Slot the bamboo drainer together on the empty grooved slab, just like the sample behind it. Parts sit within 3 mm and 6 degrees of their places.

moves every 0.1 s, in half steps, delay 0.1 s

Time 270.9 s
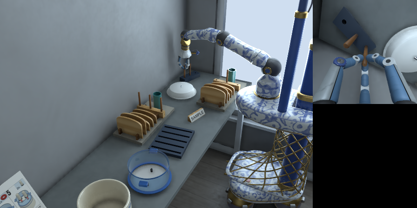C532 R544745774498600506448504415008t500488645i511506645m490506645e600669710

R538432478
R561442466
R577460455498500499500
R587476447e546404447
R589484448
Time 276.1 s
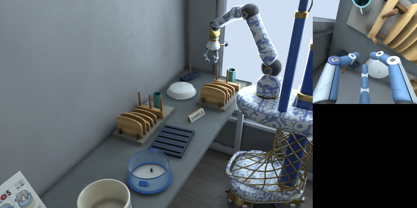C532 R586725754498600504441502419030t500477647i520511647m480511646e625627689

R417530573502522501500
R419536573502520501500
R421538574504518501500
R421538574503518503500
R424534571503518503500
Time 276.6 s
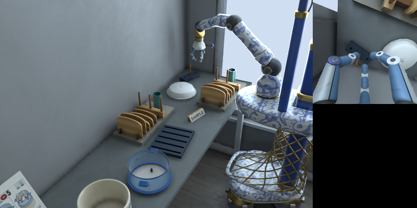C532 R565733773500600505427504432030t500477647i520511647m480511647e608649705

R438528558503514503500
R454522540503510503500
R476512522501506503500
hold
hold
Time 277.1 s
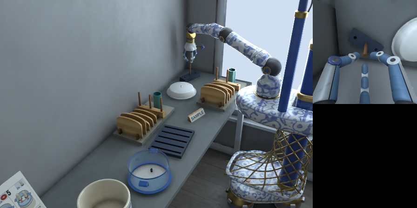C532 R555738783500600506422504438030t500477647i520511647m480511647e604668714

hold
R500522500t500503500i497499500m502499500
R499544502503500499500t500509500i492496500m507496500
R499550502t500512500i489494500m510494500
R500540500500500500500t500503499i496498499m504498499
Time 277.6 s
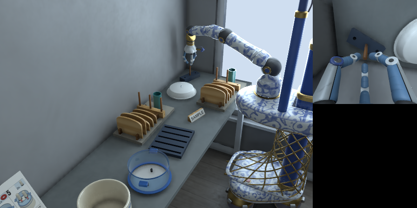C532 R555745783500600507422505438016t500485647i514508647m485508647e603669714

R500522500t500506497i491495496m509495496
R500508500t500503500i497498500m503498500
Rt500502500i497498499m503499499
Rt500505498i494496497m506497497
Ri492495495m507496495
Ri493496496m507496496
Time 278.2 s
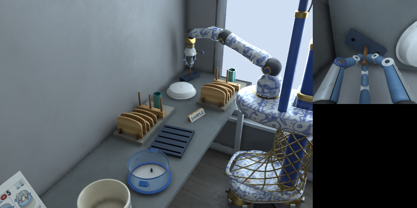C532 R554748783500600507422504438008t500488646i510506646m489506646e603670714

hold
R500496500
R500476500
R502450501
R503422499
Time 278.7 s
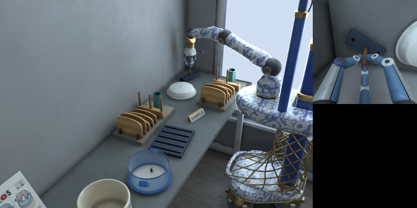C532 R555745783500600507422504438008t500488646i510506646m489506645e603669714

R503404497e507476492
R506394494
R509392492
R516390490
R522394484
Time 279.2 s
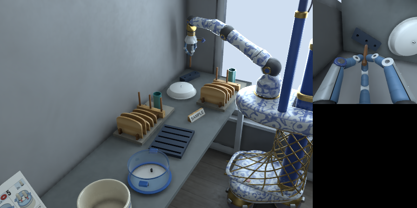C532 R556719782500600507422504438008t500488646i510506646m489506645e606661712

R534404471
R548416460
R567448447
R578480438
R580498437499506497500
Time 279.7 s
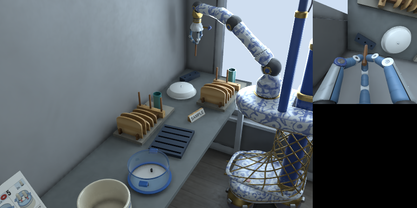C532 R569699772499600507422504438008t500488646i510506646m489506645e616637698

R575504440499516497500
R565506447498526499500e539450441
R559504451498534499500
R556502455496536499500
R558502455496538499500
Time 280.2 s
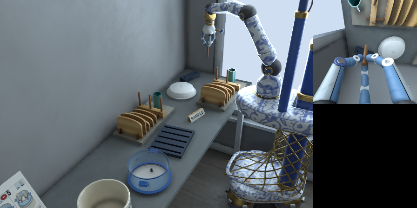C532 R587700757500600507411503455008t500488646i510506646m489506645e628623682

R557502457498538499500t500506497m506496497
R556502455499538497500
R556502455499536497500
R556502455498536499500
R557502457498538499500
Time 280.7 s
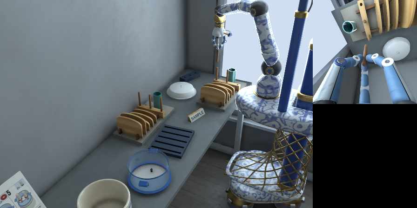C532 R602700745502600505401503488008t500488646i510506646m489506646e642616673

R558502455498538499500
R556502455498538499500
R556502455499538497500
R555504458499538497500
R550508461498536499500
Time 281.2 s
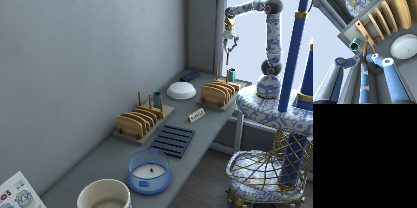C532 R617701733504600504403503522008t500488646i510506646m489506646e658613665

R544516467498536499500
R536524471499536497500
R534544473501528498500
R534566473501518498500
R527584479500510500500
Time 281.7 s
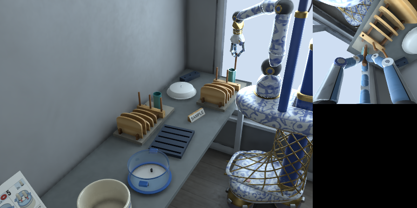C532 R627709724505600503413503550008t500488646i510506646m489506646e666613661

R517592486
R509578492
R506558495
R503532499
hold
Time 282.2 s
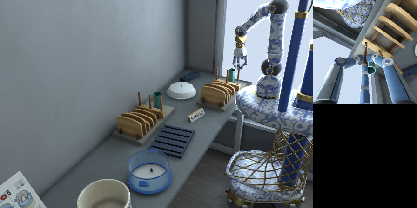C532 R631729721505600502415504552008t500488646i510506646m489506646e657614666

hold
hold
hold
hold
R498510499499500497500
R496518499
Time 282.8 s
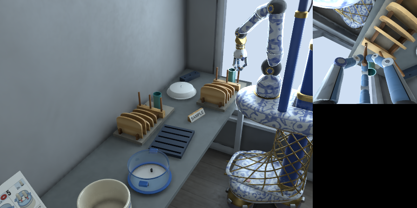C532 R631729721505600502415503552008t500488646i510506646m489506646e656614666

R496520499
R500518500
R502520501
R500522500
R500524500
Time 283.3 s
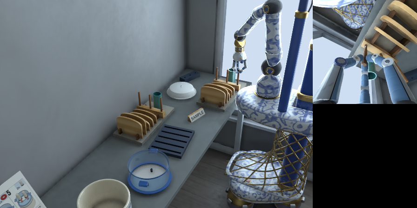C532 R631735721506600502415505552008t500488646i510506646m489506646e651614669

R500522500
R500514500
hold
hold
hold
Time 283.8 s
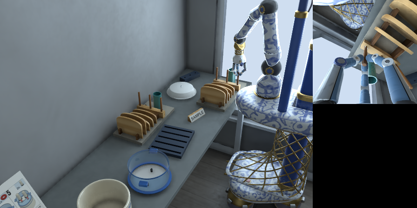C532 R631738721506600502415504552008t500488646i510506646m489506646e648615671

hold
R500502500t500503499i497499499m503498499
Rt500501500i499500500m501500500
R498502499t500499500i501500500m499500500
Rt500498500i502501500m499501500
R500502500t500498500i502501500m498501500
Rt500497500i503501500m498502500
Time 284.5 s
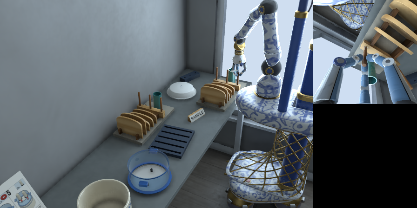C532 R630739721506600502415505552012t500486646i511507646m487507646e648615671

Rt500491500i508504500m492505500
R500494500t500486500i513507500m488507500
R500474500t500483500i516509500m484509500
R500446500t500482500i517510500m483510500
R503418499t500484500i515509500m486508500
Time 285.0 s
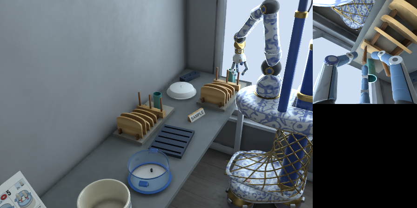C532 R630733721506600502415504552051t500466646i528516646m471517646e653614668

R511402493t500490500
R536408480
R558424468e615514448
R559448466
R548468473
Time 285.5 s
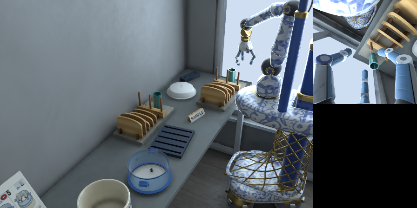C532 R640713716505600502415503552071t500456646i538522646m463522646e680616655

R526486483
R511496493
hold
hold
hold
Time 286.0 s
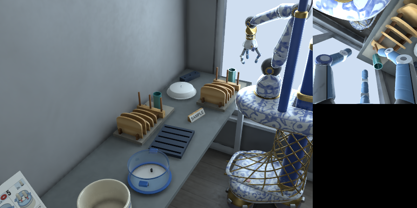C532 R644711714506600502415504552071t500456646i538522646m463522646e684617652

hold
hold
hold
hold
hold
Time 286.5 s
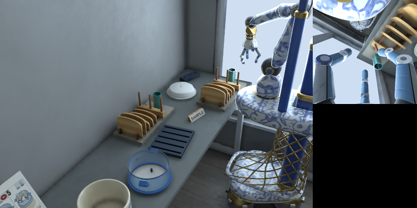C532 R644711714506600502415505552071t500456646i538522646m463522646e684617652

hold
hold
hold
hold
hold
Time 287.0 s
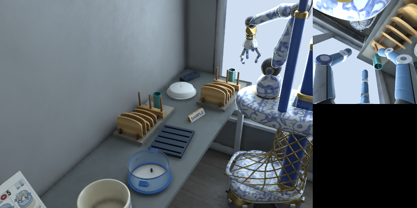C532 R644711714506600502415505552071t500456646i538522646m463522646e684617652

done
